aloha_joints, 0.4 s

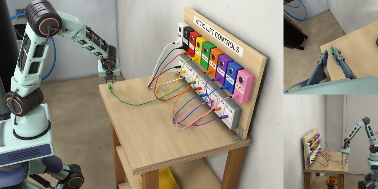R joints 44 21 61 128 34 30 -95, 411 230 61, 10 61 -79, 98 -18 -1, 25. Torso joints 268. Base. Camera 159 -1032 823, 27 79 -55, 95 -32 0
[0.774, 0.375, 1.070, 2.241, 0.588, 0.516, -1.657, 0.18, 0.268, 0.000, 0.000, 0.000]

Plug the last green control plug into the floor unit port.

[0.762, 0.384, 1.062, 2.243, 0.583, 0.501, -1.655, 0.18, 0.268, 0.000, 0.000, 0.000]
